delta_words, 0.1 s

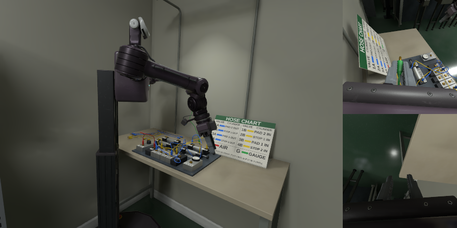R 188 263 714, 36 92 -14, 37 0 93, 30. L 218 94 1361, 41 54 -73, -87 0 -49, 11. Base. Camera 1339, 1 16 99, 100 -4 0

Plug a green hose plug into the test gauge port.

R right 0 L left 2 up 60 near 1 tipnear 1 cw 2 close 11 B500500500
